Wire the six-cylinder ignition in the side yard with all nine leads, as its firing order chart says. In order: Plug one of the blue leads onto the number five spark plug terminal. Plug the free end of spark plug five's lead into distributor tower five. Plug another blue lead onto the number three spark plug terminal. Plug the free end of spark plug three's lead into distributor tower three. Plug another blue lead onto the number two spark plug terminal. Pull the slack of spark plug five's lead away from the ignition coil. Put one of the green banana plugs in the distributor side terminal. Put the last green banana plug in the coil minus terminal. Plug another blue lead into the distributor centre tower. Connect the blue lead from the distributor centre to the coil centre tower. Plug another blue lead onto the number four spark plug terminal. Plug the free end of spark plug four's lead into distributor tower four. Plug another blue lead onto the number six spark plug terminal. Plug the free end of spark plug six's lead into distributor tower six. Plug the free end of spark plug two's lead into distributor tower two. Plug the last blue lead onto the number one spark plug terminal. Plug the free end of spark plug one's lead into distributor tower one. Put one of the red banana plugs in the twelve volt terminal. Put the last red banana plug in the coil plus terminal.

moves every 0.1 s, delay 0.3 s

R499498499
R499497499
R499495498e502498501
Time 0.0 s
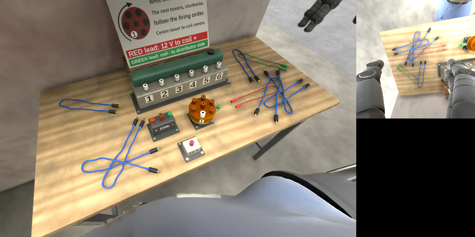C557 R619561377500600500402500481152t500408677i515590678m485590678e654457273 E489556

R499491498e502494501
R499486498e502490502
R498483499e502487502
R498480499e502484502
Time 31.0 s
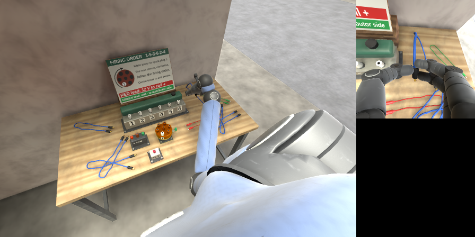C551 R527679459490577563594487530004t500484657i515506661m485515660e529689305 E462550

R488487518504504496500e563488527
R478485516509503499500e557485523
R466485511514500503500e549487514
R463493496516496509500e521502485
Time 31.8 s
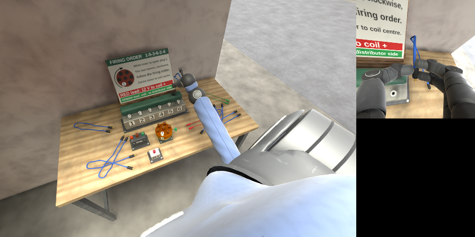C551 R505669467487557581595484527004t500485658i515506661m485515660e569685308 E462550

R475516471515490516500
R477519475514491515500
R478523479513492514500
R483523485510495510500
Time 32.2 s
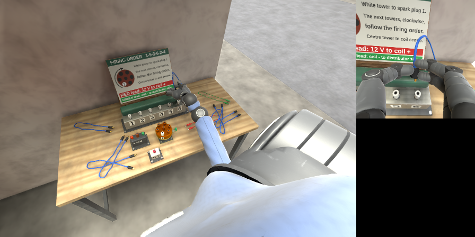C551 R492674456463532587592500539004t500485658i515506661m485515660e565692284 E462550

R489521493506497505500
R495513497
hold
hold
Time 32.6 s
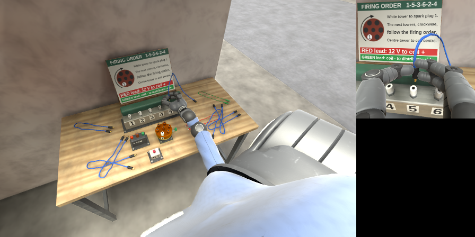C551 R484684450453514587588507547004t500485658i515506661m485515660e562693273 E462550

hold
R500501497501500500500
R499505497
R499505497
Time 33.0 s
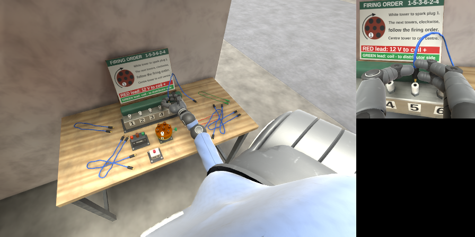C551 R484685450452513587588507547004t500485658i515506661m485515660e562693272 E462550

R500504498
R500504499
R500503499
R499503499
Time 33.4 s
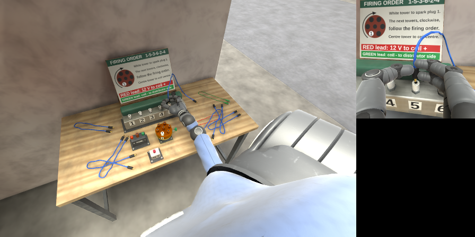C551 R484688450452513587588506547004t500485658i515506661m485515660e562693271 E462550

R499504500
R499505501
R498506501
R499507500
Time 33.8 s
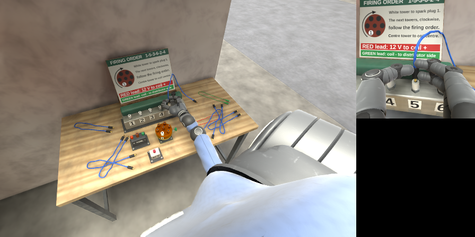C550 R484688450452513587588506547003t500485658i515506661m485515660e561693272 E462550

R499508499
hold
hold
hold
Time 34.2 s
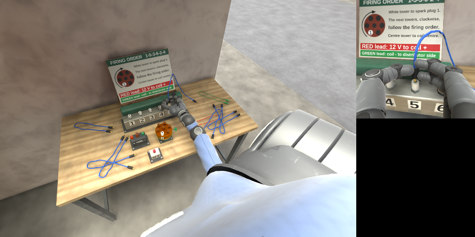C550 R484688451452513587588506547003t500485657i515506661m485515659e561693273 E462550

R499502499
R499499497
R498498498
R496498499
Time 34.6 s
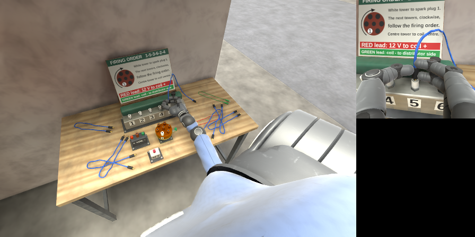C550 R484690450452513587588506547003t500485657i515506661m485515659e562693271 E462550

R497498500
R498498502
R499498502
R500498500
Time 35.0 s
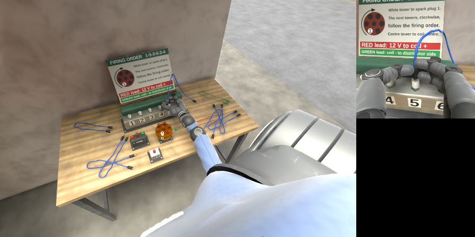C551 R484689450452514587588506547003t500485657i515506661m485515660e561693271 E462550

R500498499
R499499498
R499500498
R498501499
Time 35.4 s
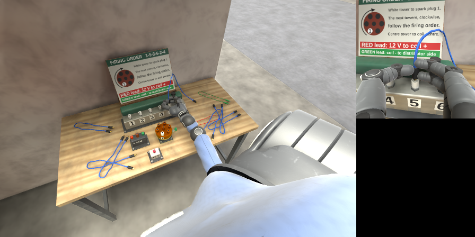C551 R484689450452514587588506547003t500485657i515506661m485515659e562693271 E462550

R498502500
R498503500
hold
hold
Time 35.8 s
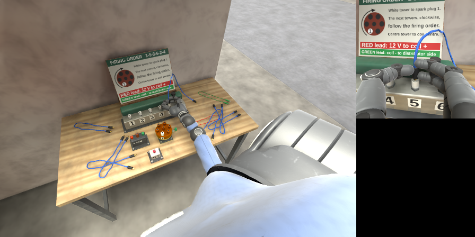C550 R484690450452513587588506547003t500485657i515506661m485515659e561693271 E462550

R499505499t500517490i500483489m500484492
R499508499
R499511500
R498513500
R499514499
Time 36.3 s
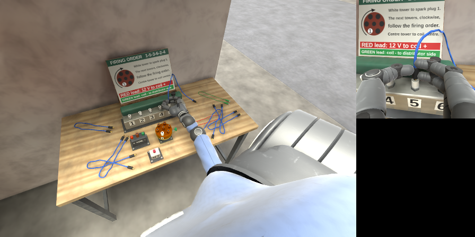C550 R484690450452513587588506547003t500485657i515506661m485515659e561693272 E462550

R499515499
R499512500
R499513501
hold
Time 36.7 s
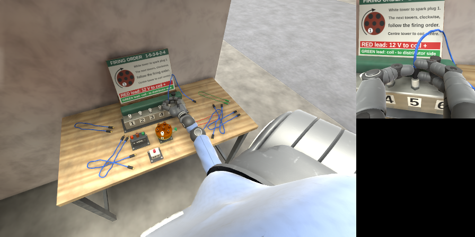C550 R484691451452512587588506547003t500485657i515506661m485515660e561693272 E462550

hold
R499506500e504500501
R499500499
R499498499
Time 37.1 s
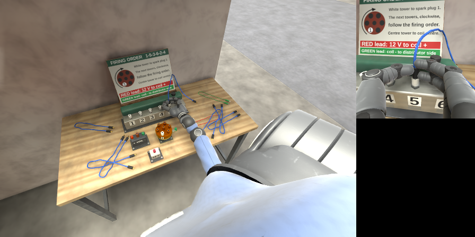C550 R484691451452512587588506547003t500485657i515505661m485515660e561693272 E462550

R499496499
hold
hold
R499498499t500515491i500486490m500485492
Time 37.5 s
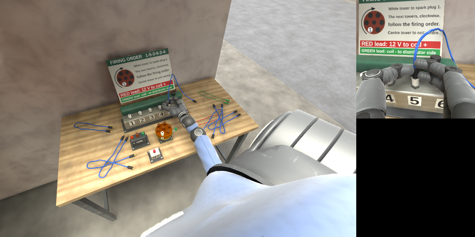C551 R484691449452513587588506547003t500485657i515505661m485516660e562693270 E462550

R499500499t500506496i500499495m500494496
Rt500494501i500513498m500504499
Rt500490503i500515499m500508500
R501498497t500488503i500516499m500509500
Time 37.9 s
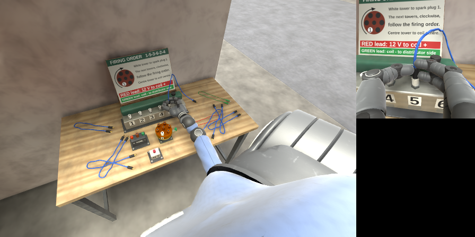C551 R484691449452513587588506547004t500485657i515508661m485516660e562693270 E462550

R502494495t500492501i500510501
R503491492500500499500t500498499i500505500m500502500
R505489489499500499500i500501500
R509485484498500498500i500499500
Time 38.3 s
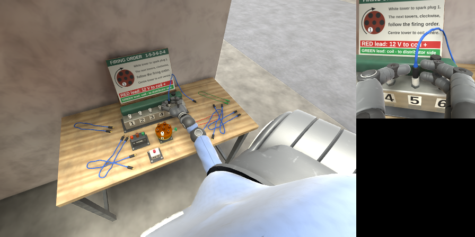C551 R485690448452513587588506547027t500474660i515523660m485524660e563693269 E462550

R512481479497499497500
R514478474496499496500
R515477471494500495500
R515477471494499494500
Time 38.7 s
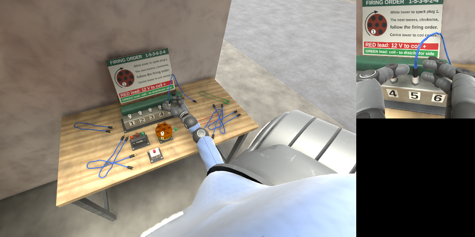C551 R488684442452517586588505548027t500475658i515524660m485524660e567692265 E462550

R515478472494499494500
R512482477495499495500
R508486483496499496500
R504492491
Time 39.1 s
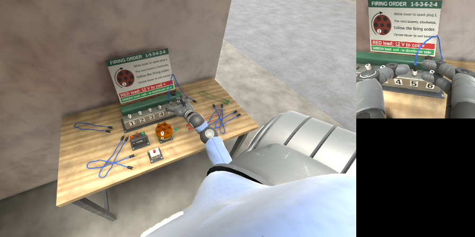C551 R495676430454529584588502548026t500475658i515523660m485524660e577690260 E462550

R501497497499500499500
hold
hold
R506501506498502496500e506499513
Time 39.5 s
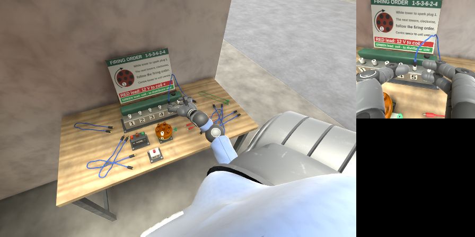C551 R497672425455534582588501548026t500475658i515523660m485524660e581689260 E462550

R513504515495504492500e506499525
R518507525492506487500e503499538
R522510531490507484500e501498548
R524511533489507481500e502495555
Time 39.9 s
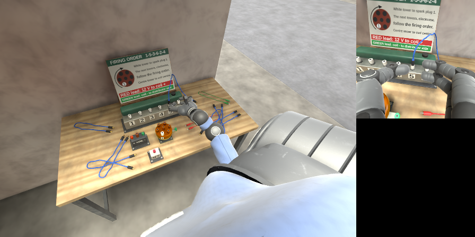C550 R500674429459540582589497546026t500475658i515523660m485524660e583688265 E462550

R525510533489506480500e503492558
R525510533488505479500e497491559
R525510532487503479500e485493557
R523511530485499480500e460499550
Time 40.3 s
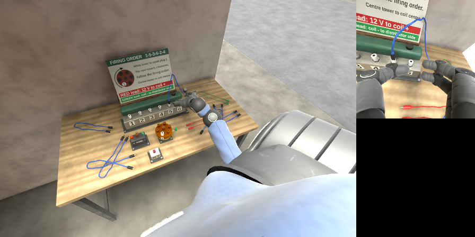C551 R513681446484563576589476538026t500475658i515523660m485524660e584686287 E462550

R520513529484497482500e440503543
R515517527483497487500e428503537
R512521526481497492500e429498537
R509525525480498496500e439489542
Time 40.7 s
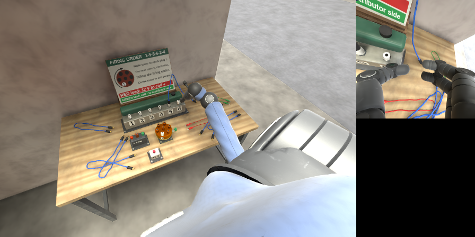C551 R523686458502578563581462545026t500475658i515523660m485524660e571685309 E462550

R508527525481498498500e453483547
R507528525481498500500e465478549
R507528524481499501500e475474550
R505528522482500502500
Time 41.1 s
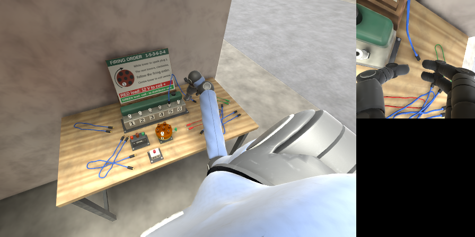C551 R529698469506592538576471558026t500475658i515523660m485524660e544681326 E462550

R504527521483500502500
R502522517486500502500
R502515512490500502500
R501507506495500502500
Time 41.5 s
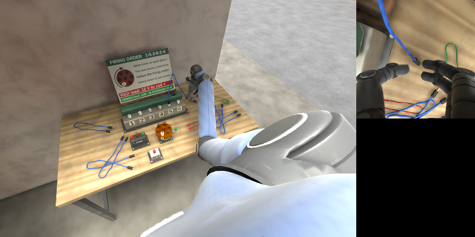C551 R532712479502599510576492565026t500475659i515523660m485524660e535669346 E462550

R500500501
R499498497500500500500
hold
hold
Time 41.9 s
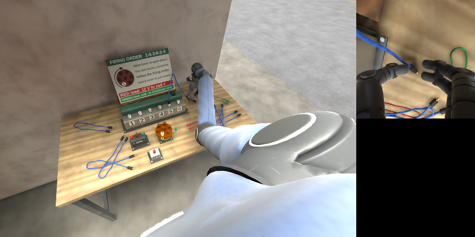C551 R533717483499600500576501565026t500475658i515523660m485524660e535663354 E462550

R499497498501494505500
R499494496502486511500
R498492494504479516500
R498491494507475519500
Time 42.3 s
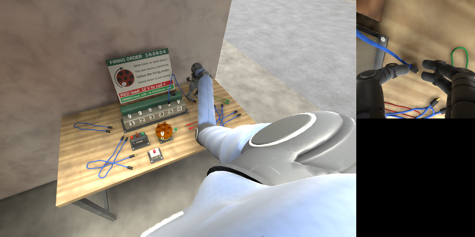C551 R533717482497600500573503568026t500475658i515523660m485524660e534663355 E462550

R499494494510473520500
R499496494512474520500
R499497495512479516500e487479519
R499496496511485511500e495483516
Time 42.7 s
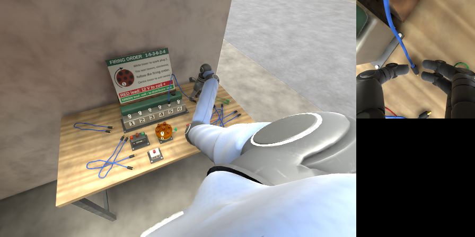C551 R532714480469595504542510590026t500475658i515523660m485524660e519659357 E462550

R500496497506492505500
hold
hold
hold
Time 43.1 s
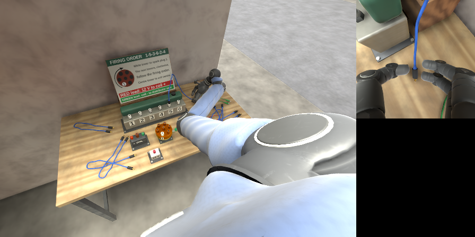C551 R531714479451586509518500598026t500475658i515523660m485524660e512652362 E462550

hold
hold
hold
R501497499
hold
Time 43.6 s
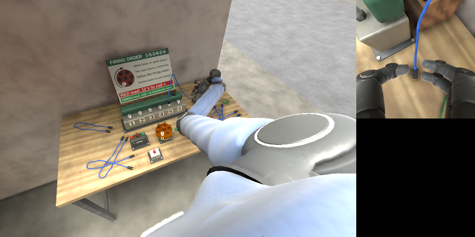C551 R531714479451587508518501598026t500475658i515523660m485524660e512652362 E462550

hold
hold
R500503498501496503500
R501510497501493505500
R502513498500495504500
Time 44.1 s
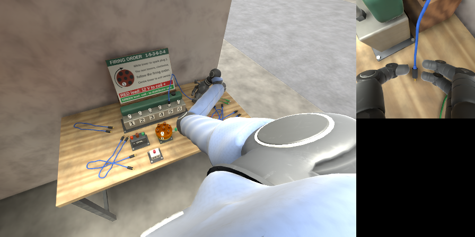C551 R531714479451587508518501598026t500475658i515523660m485524660e512652363 E462550

R502513498500497502500
R500509497
R500504498
hold
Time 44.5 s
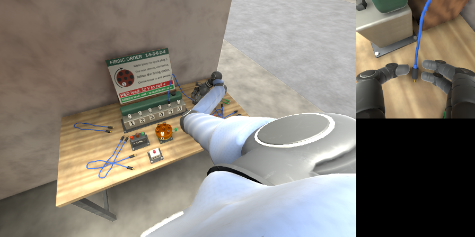C551 R531720479446584505510501599026t500475658i515523660m485524660e518651365 E462550

hold
hold
R500498498
hold
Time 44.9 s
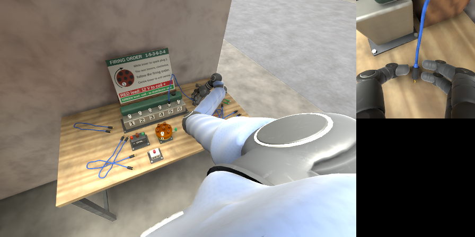C551 R531722479446584505510501599026t500475658i515523660m485524660e519652364 E462550

hold
R499497498
hold
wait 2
R499499498500501498500t500505500i500495500m500495500
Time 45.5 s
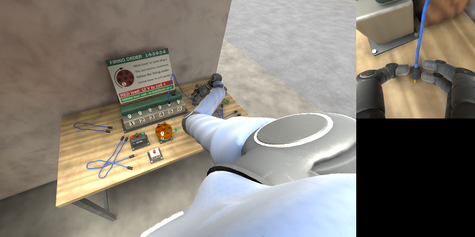C551 R531722478446584505510501599026t500475658i515523660m485524660e519652364 E462550

R499501498500502497500
Ri500495500
Rt500503500i500495500m500495500
Rt500503500i500495500m500495500
Rt500503500i500495500
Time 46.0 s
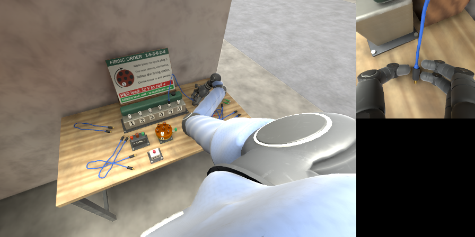C551 R531723478448585505512501599018t500479658i515519660m485520660e519654362 E462550

Rt500499500i500495500m500501500
Ri500495500m500501500
Ri500495500
R500498498500500499500i500495500
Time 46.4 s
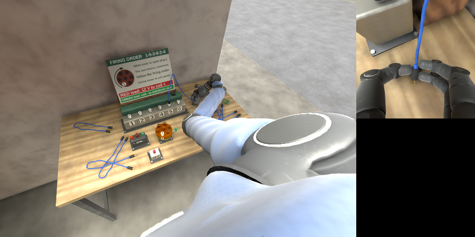C551 R531723478448585506512501599012t500481659i515514660m485516660e519654362 E462550

Ri500495500
Rt500503499i500499499m500499500
Rt500507498i500497498m500496499
R500497499t500510495i500495496m500494497
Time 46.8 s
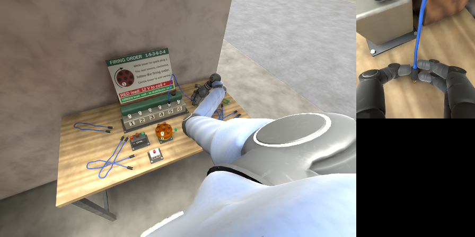C551 R531723478449586505512501599012t500479659i515509661m485517660e519654362 E462550

R500493499t500510495i500493496m500493497
R499489499t500507496i500494497m500495498
R499486498t500507497
R499484498
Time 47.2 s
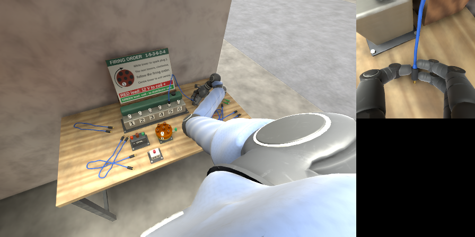C551 R531723478449586505512501599008t500482658i515509660m485516659e518654362 E462550

R499485499m500495498
R500488499
R500492498
hold
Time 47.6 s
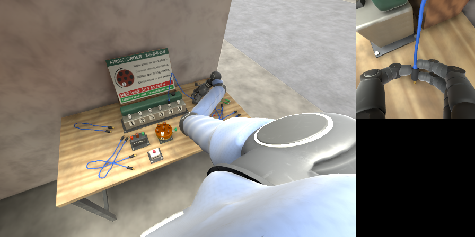C551 R531717478449586506512501599008t500482658i515509660m485516659e514651364 E462550

hold
R501498499
R500497498501501500500t500509496i500493497m500493498
R497491496503503498500t500512494i500490495m500491496
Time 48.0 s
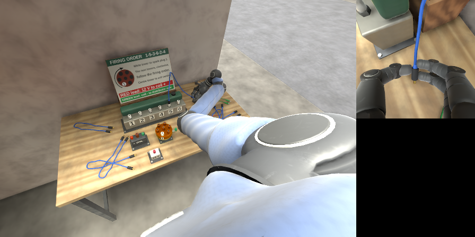C551 R531715478449586505512501599008t500482658i515509660m485516659e513651364 E462550

R492483493505506496500t500513493i500489494m500490495
R488476489508511494500
R486471486511514493500t500514492i500488493m500488494e475524462
R484468484512515493500t500516491i500486493m500487494
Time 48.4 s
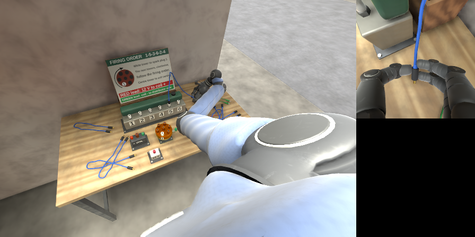C551 R530713478451587510515498599007t500483658i515509660m485515660e507652360 E462550

R484469484512515494500t500518490i500485492m500486493
R485473485511513497500
R487477486511511499500m500486493
R488479487510510499500
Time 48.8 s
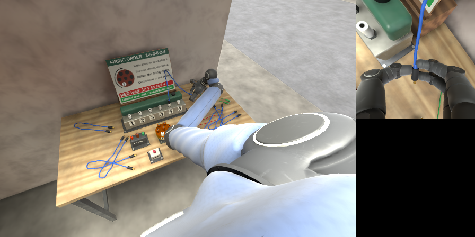C551 R525701473465588533535480592006t500483658i515509660m485515659e498665340 E462550

R487481486510510500500
R486481486510510501500
R486481484510509502500e554526458
R484480482511509503500e550521458
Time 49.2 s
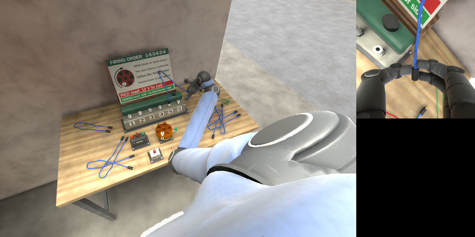C551 R519690468476583551549465580006t500483658i515508660m485515659e511680319 E462550

R481480480511510504500e558517460
R479480477512510506500e569512465
R476481472512509509500e569506470
R473484466511509511500
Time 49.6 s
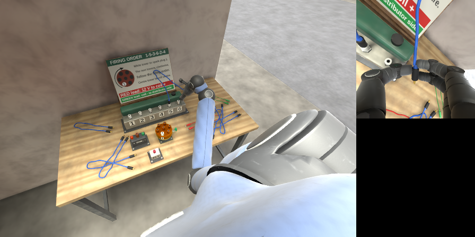C551 R512682462483574565561456566006t500483658i515508660m485515659e535690301 E462550

R471488463510508513500
R471492462510507514500e529500470
R472494462511507513500e511503465
R474498461512507512500
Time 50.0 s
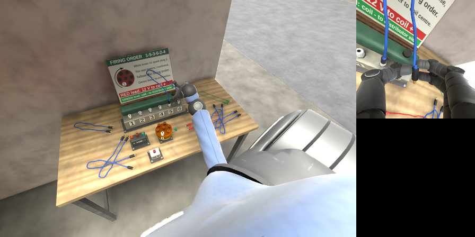C551 R500674449484561578575456549006t500483658i515508660m485515659e563691290 E462550

R476500460513508512500
R478502460513508512500
R480504461513507512500
R481507461514506512500
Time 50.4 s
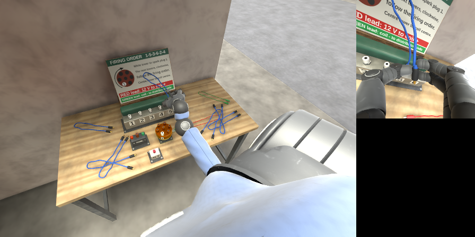C551 R488672433482544588587466535006t500483658i515508660m485515659e562693272 E462550

R481509461514506512500e496496453
R481510462515506512500e510495471
R482512463515505512500e516495481
R483516464515503512500e513496484
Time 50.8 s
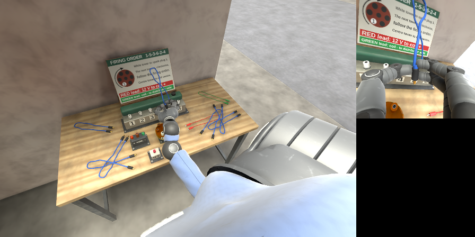C550 R480673417485523596595478520006t500483658i515508660m485515659e556693249 E462550

R482519466514502512500e509498491
R484521473512502510500e506499499
R489522485508501506500e503500506
R494518494505500503500e502501506
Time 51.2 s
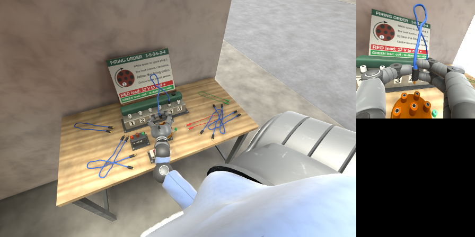C550 R472679402489499599599493510006t500483658i515508660m485515659e561691242 E462550

Rt500515491i500487493m500488494
Rt500512493i500489494m500489495
R500499498
R500499498
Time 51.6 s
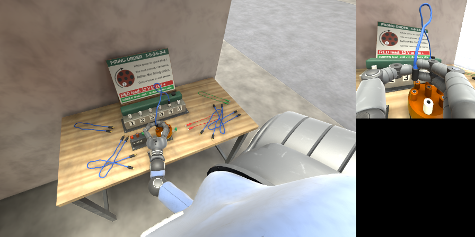C550 R468687396491487599600500509006t500483658i515508660m485515659e562691243 E462550

hold
hold
R500500500
hold
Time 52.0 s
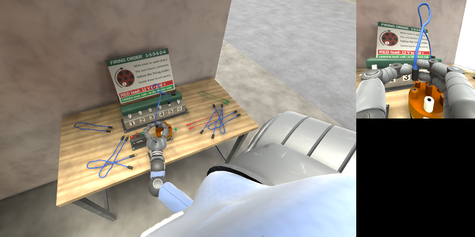C550 R468687396491487599600500509006t500483658i515508660m485515659e561691243 E462550

hold
hold
R500501497500500499500
R500503496499500498500
R500504497
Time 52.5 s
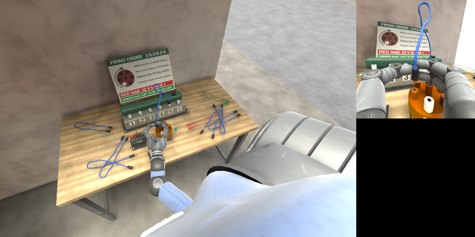C550 R468687396491487599600500509006t500483658i515508660m485515659e561691243 E462550

R500504498500500499500
R500504498
R500503499
R500501499
